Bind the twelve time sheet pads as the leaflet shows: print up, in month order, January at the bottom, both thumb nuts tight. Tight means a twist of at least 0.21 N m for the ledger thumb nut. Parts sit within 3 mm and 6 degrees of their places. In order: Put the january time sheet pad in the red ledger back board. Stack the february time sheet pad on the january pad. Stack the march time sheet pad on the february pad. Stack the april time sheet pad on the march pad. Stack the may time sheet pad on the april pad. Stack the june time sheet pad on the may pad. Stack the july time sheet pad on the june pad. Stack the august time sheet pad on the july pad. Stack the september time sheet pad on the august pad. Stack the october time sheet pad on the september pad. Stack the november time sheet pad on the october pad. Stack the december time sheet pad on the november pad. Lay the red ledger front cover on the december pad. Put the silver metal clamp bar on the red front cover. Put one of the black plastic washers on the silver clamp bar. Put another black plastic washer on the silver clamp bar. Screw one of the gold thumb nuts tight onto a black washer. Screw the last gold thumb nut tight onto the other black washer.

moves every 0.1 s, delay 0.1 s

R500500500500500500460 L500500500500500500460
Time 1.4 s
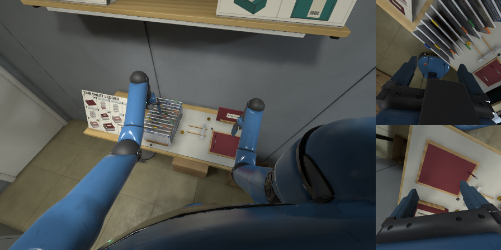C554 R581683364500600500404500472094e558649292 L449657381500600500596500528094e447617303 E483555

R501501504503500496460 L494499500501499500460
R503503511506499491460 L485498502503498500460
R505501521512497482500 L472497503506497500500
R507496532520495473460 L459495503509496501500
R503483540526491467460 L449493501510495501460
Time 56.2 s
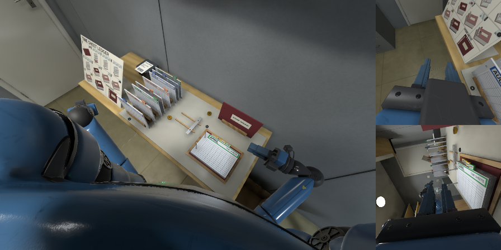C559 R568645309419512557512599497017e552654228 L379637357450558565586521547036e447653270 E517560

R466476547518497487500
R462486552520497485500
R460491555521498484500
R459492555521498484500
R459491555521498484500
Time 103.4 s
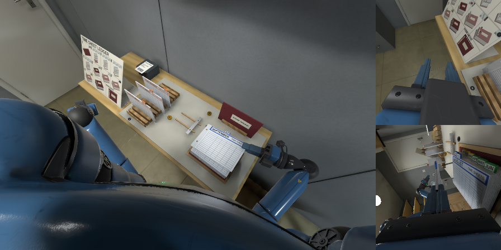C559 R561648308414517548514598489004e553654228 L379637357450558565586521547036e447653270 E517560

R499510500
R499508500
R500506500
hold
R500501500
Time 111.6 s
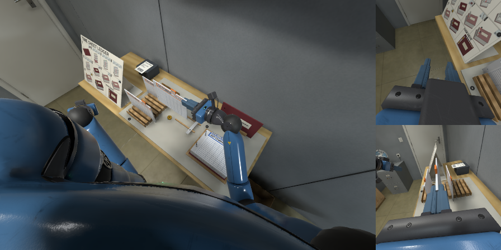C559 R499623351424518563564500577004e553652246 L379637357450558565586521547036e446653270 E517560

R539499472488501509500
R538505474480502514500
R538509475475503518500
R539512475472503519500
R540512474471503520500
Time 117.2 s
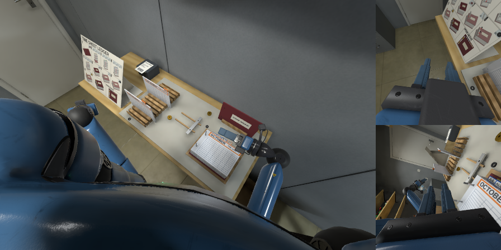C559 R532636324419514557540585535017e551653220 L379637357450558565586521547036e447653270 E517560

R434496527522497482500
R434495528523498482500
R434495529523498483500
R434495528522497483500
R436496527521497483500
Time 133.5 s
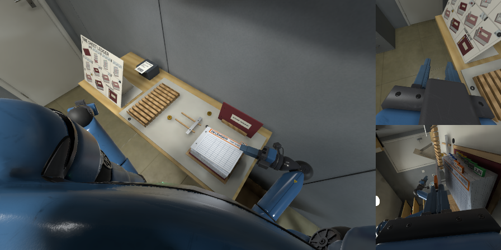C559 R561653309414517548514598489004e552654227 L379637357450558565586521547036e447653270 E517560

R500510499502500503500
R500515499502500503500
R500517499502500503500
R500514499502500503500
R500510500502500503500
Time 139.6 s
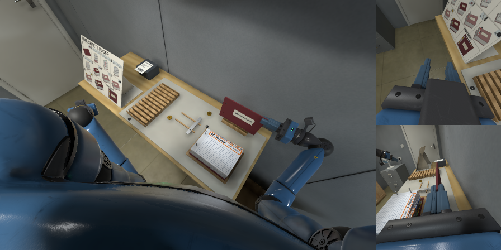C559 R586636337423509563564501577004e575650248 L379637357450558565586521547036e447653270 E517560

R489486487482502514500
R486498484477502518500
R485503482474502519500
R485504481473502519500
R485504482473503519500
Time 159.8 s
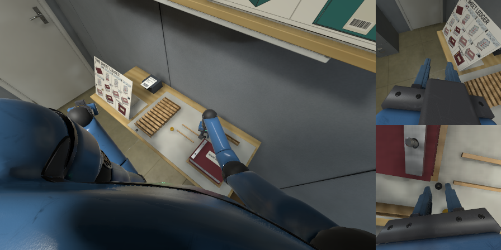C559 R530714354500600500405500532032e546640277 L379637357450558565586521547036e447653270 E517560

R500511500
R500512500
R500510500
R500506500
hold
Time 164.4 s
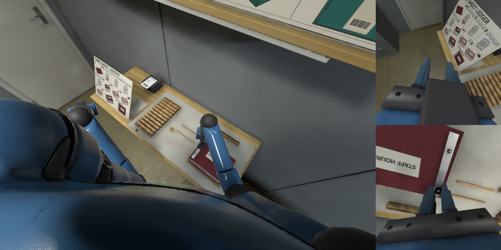C559 R525695333500600499403500524017e547649258 L379637357450558565586521547036e447653270 E517560

R501505499
R500505499
R500505499
R500505499
R500505499
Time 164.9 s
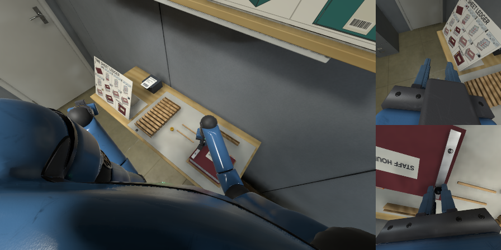C559 R525698333500600500403500524017e547649257 L379637357450558565586521547036e447653270 E517560

R500505499
hold
R500501499
hold
hold
R500501499500500500527 L505508502496503500496
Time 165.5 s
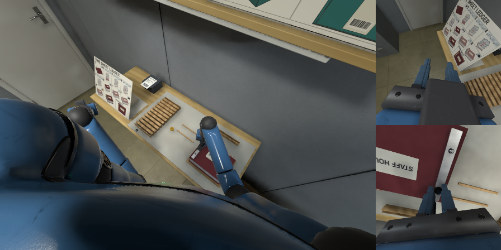C559 R525700333500600500403500524017e547649257 L379637357450558565586521547036e447653270 E517560

R500499499 L510519504490507499500
R500493499 L516531507484511498500
R501484499 L522542509479516498500
R504477498501499500500 L528551511474521498500
R509475498503499501500 L531557511472525497500
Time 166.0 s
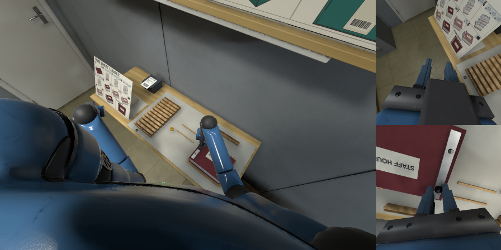C559 R525697333500600500403500524029e547649257 L386651360462573557592528526032e446653272 E517560

R519481497505500501500 L532559511472527496500
R530486496508500501500 L532558511472528495500
R543488493512500501500 L531556511473528494500
R552486491514501501500 L529554509476526493500
R556485490516502499500 L524551506481522494500
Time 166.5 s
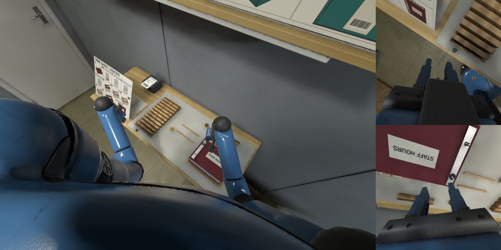C559 R538686330498599513403495522044e552652247 L403683366489597523591519463032e442650284 E517560

R558484490517503496500 L518548504486517495500
R559483490516504494500 L511543503491510497500
R558483490515504493500 L506538502496505498500
R552486491513504492500 L502529501499503499500
R543488493511504492500 L501519500
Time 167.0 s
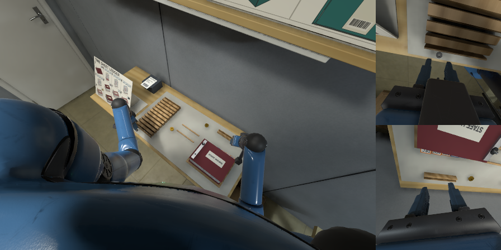C559 R570677325506591541404494526044e555654227 L412709369500600500578500437032e440647294 E517560

R531491495507503494500 L500509500
R520495497504502496500 L500503500
R510498499502501497500
hold
hold
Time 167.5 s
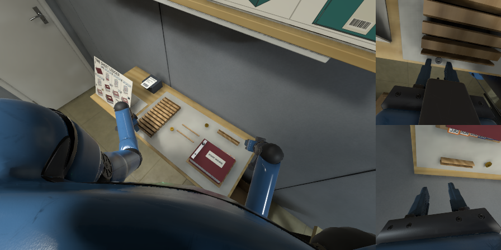C559 R584673322516584551404500530044e552653221 L412714369500600500577500436032e440647295 E517560

hold
L500505500
L501511500
L501513500
L501511500
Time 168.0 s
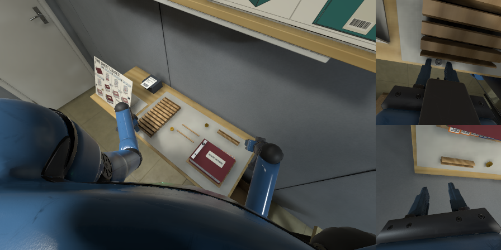C559 R584673322516584551405500530044e552653221 L412717369500600500577500436032e440647295 E517560

L501506500
hold
hold
L500500500500500500497
hold
hold
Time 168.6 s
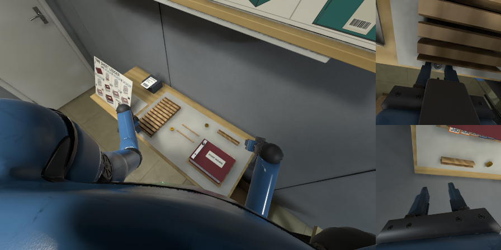C559 R584673322516584551405500530044e552653221 L413720369500600500577500436032e440647295 E517560

L499500500500500500497
hold
L500500500500500500497
hold
L500500500500500500497
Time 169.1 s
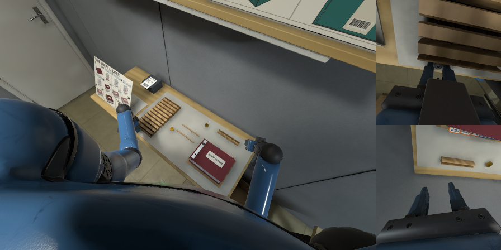C559 R584673322516584551405500530044e552653221 L412720369500600500577500436023e440646295 E517560

hold
L500500500500500500497
hold
L500500500500500500497
hold
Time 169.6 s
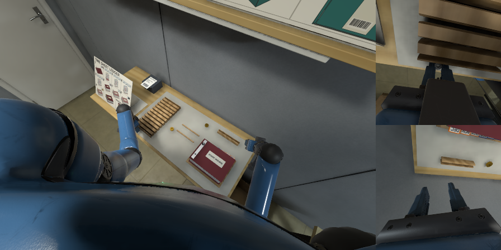C559 R584673322516584551405500530044e552653221 L413720369500600500577500436017e440646295 E517560

L500500500500500500497
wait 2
L500491500
L501480500
L501467500
L503457499
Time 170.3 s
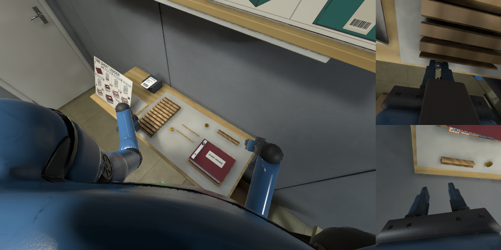C559 R584673322516584551405500530044e552653221 L413716369500600500577500436016e440647295 E517560

L510452495500502500500
L519454490499504500500
L533466484499507500500
L546480478499510499500
L553492474499512499500
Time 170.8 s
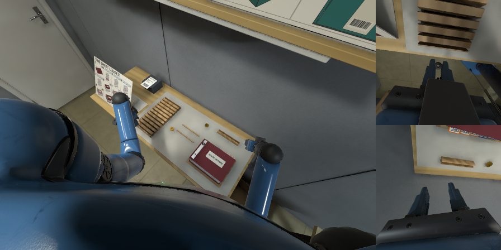C559 R585673322516584551405500530044e552653221 L421693365500600500573501432016e444649290 E517560

L555499472500514500500
L555502471500515500500
L554502472499516499500
L555502472499518499500
L555502473500519499500
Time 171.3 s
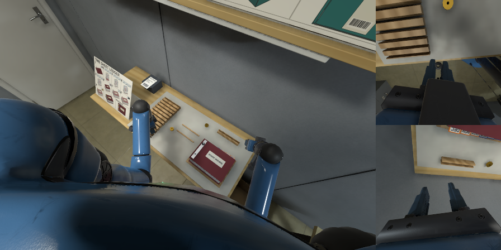C559 R584673322516584551405500530044e552653221 L450691350500600500553500415016e452653273 E517560

L555502472500520499500
L555502472499521499500
L555502472499522499500
L555502473500523499500
L555502473500523499500
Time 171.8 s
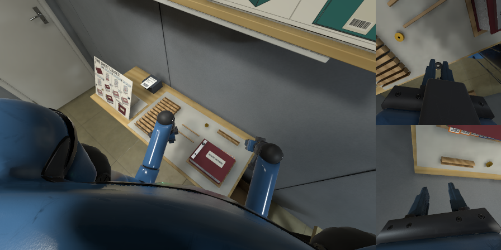C559 R584673322516584551405500530044e552653221 L480692335500600500517500401016e453654263 E517560

L554502473500522499500
L550502475500520499500
L543501478499517499500
L531501484499513499500
L520501491500508499500
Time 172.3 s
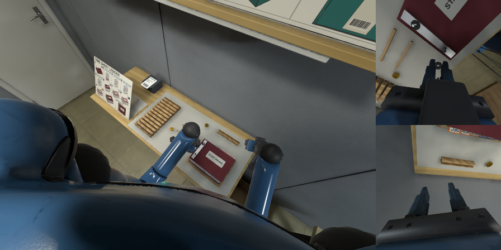C559 R584673322516584551405500530044e552653221 L507692321500600500479500402016e454654264 E517560

L509501495
L502500498499501500500
L500500500
hold
hold
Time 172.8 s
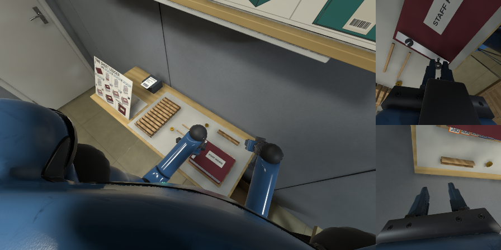C559 R584673322516584551405500530044e552653221 L512693318500600500472500404016e456654265 E517560

hold
L500501500
L500502499
L500504499
L500505500
L500506500
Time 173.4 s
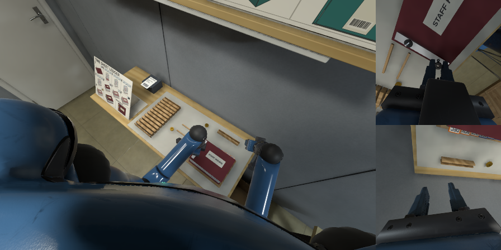C559 R584673322516584551405500530044e552653221 L512694318500600500472500404016e455654265 E517560

L500506500
L500505500
L500505500
L500505500
L500505500
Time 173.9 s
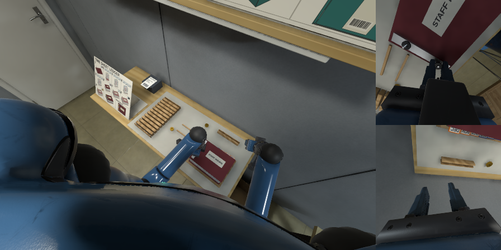C559 R584673322516584551405500530044e552653221 L512697318500600500472500404016e455654265 E517560

L500505500
L500504499
L500502500
hold
hold
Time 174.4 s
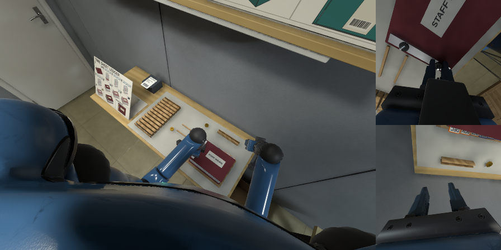C559 R584673322516584551405500530044e552653221 L512699318500600500472500404016e455654264 E517560

hold
L500500500500500500528
hold
hold
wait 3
L500495499
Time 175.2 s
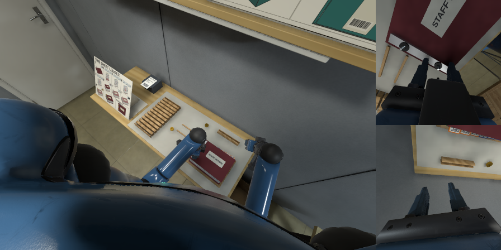C559 R584673322516584551405500530044e552653221 L512699318500600500472500404044e455654264 E517560

L501486499
L500480502500497500500
L497479506500490500500
L492485511500479500500
L487495518500466500500
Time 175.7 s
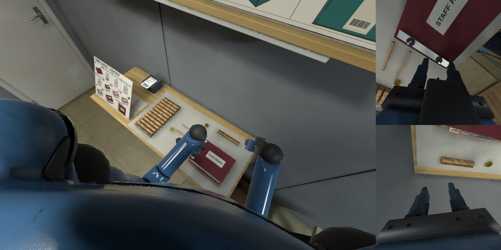C559 R584673322516584551405500530044e552653221 L512692319500600500478500402044e456654266 E517560

L483502523500457500500
L480504525500452500500
L479504526500450500500
L479505527500450501500
L479505527500450501500
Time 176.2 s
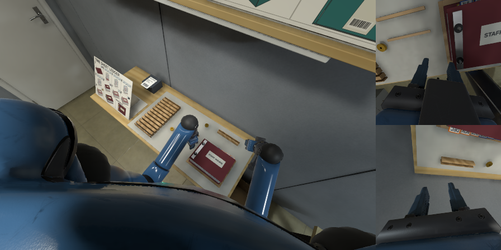C559 R584673322516584551405500530044e552653221 L503692331501600500556499417044e457653269 E517560

L479504527500449500500
L479504527500449500500
L479504527500450501500
L479505527500450501500
L479504528501449500500
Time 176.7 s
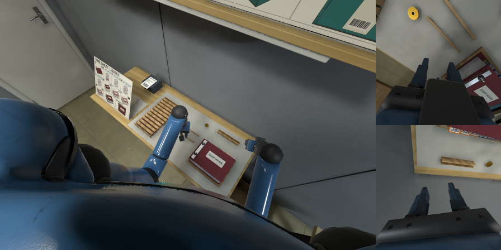C559 R584673322516584551405500530044e552653221 L491695347500600499600500499044e459652276 E517560

L478504528501449500500
L478505528500450501500
L479508528500451501500
L480515527501453500500
L483524521501462500500
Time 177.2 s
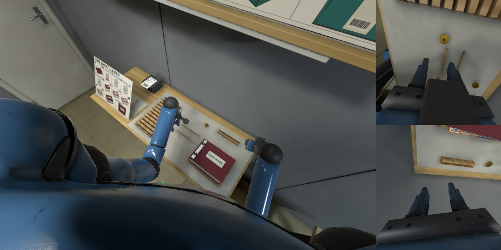C559 R584673322516584551405500530044e552653221 L480698362500600499558501581044e459650286 E517560

L489531513500475500500
L494530507500487500500
L498524502
L500514500501499500500
L501505500
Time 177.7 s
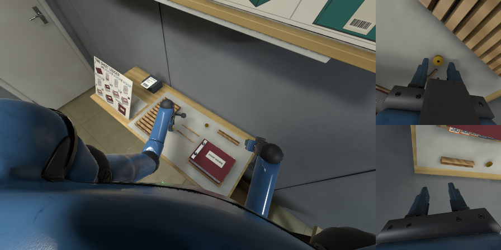C559 R584673322516584551405500530044e552653221 L474713369500600499520501598044e458649292 E517560

hold
hold
hold
L500506500
L500511499
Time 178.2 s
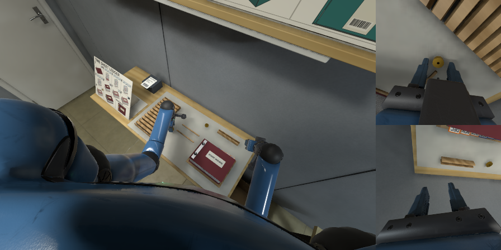C559 R584673322516584551405500530044e552653221 L474714369500600500519500598044e458649291 E517560

L499512499
L499511500
L500506500
L500502500
hold
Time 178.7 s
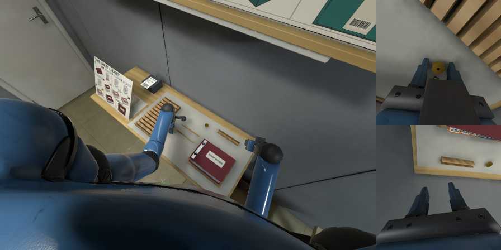C559 R584673322516584551405500530044e552653221 L474720369500600500519500598044e458648292 E517560

hold
L500500500500500500460
L500500500500500500460
L500499500500500500460
hold
L500500500500500500461
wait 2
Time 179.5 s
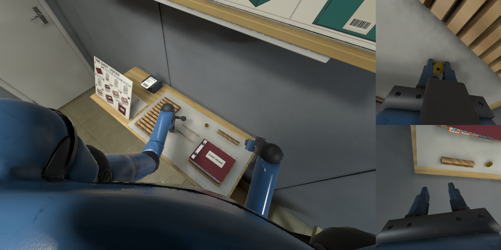C559 R584673322516584551405500530044e552653221 L474720369500600500519500598025e458648292 E517560

hold
L500491500500497500500
L500479500500494500500
L501465500500489500500
L503455498500485500500
L511451493500482500500
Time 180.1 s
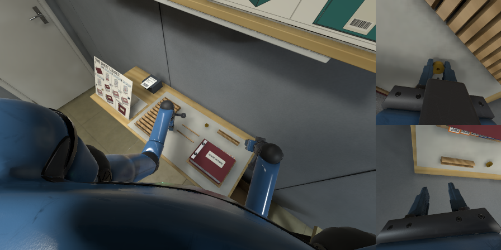C559 R584673322516584551405500530044e552653221 L474711369500600500510500600025e458649291 E517560

L520454486499481500500
L534468477499482500500
L545483469499483500500
L551494464499485500500
L552501463499488500500
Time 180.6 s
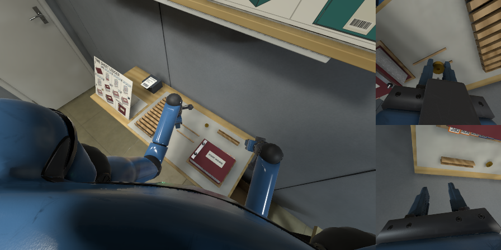C559 R585673322516584551405500530044e552653221 L488691360500600501476500597025e461650286 E517560

L552503464500489500500
L551503464500489499500
L547503467499490499500
L541502471499492499500
L531501479500494499500
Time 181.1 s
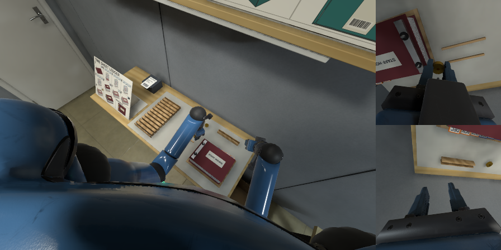C559 R584673322516584551405500530044e552653221 L515692340500600500456500590025e466651280 E517560

L520501487500496500500
L509501494
hold
hold
hold
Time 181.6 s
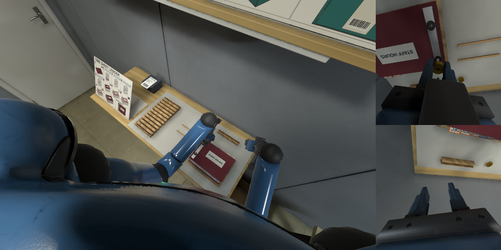C559 R584673322516584551405500530044e552653221 L525693334500600500451500587025e469651279 E517560

L500501499
L500502499
L500503499
L500504500
L500505500
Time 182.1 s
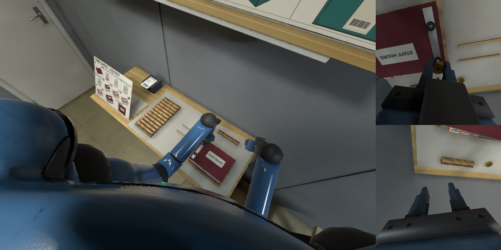C559 R584673322516584551405500530044e552653221 L525693333500600500451500587025e469651278 E517560

L500506500
L500506499
L500505499
L500504500
L500503500
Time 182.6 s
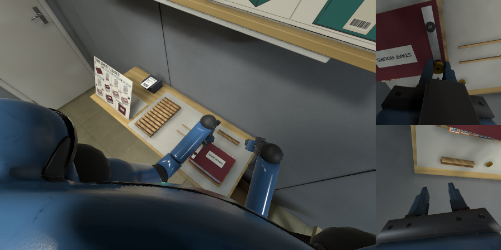C559 R584673322516584551405500530044e552653221 L525697333500600500451500587025e468651278 E517560

L500502500
hold
hold
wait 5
L500500500500524500500
L500500500500549500500
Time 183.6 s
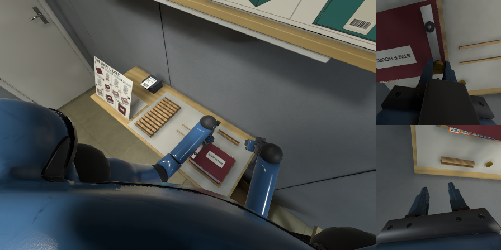C559 R584673322516584551405500530044e552653221 L525698333500600500451500587025e468651278 E517560

L500500500500557500500
L500500499500558500500
L500500499500558500500
L500500499500558500500
L500500499500559500500
